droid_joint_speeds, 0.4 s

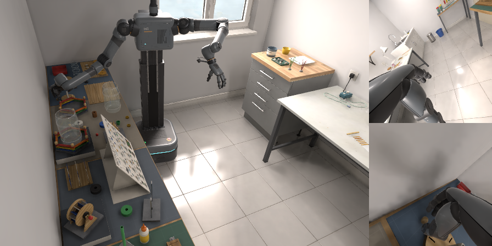R joints -1 30 45 57 -18 -84 100, 154 -767 34, -5 -3 -100, -84 -54 6, 28, tips 17 25 124, 26 69 125, 6 69 125, -13 40 67. L joints 50 91 -55 111 -122 67 -108, 544 340 271, 0 1 -100, -87 -50 0, 96, tips 17 13 122, 29 -106 123, 6 -107 125, -18 -107 121. Torso joints 772. Base. Camera 2043 -312 1143, -76 23 -61, 25 97 6

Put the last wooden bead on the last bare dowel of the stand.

[0.02, 0.01, -0.02, -0.09, 0.00, 0.07, 0.04, 0.71, 0.000, 0.000, 0.000, 0.000, 0.000, 0.000, 0.000, 0.000, 0.000, 0.000, 0.000, 0.000, 0.00, 0.00, 0.00, 0.00, 0.00, 0.00, 0.00, 0.00, 0.000, 0.000, 0.000, 0.000, 0.000, 0.000, 0.000, 0.000, 0.000, 0.000, 0.000, 0.000, 0.000, 0.000, 0.000, 0.000]
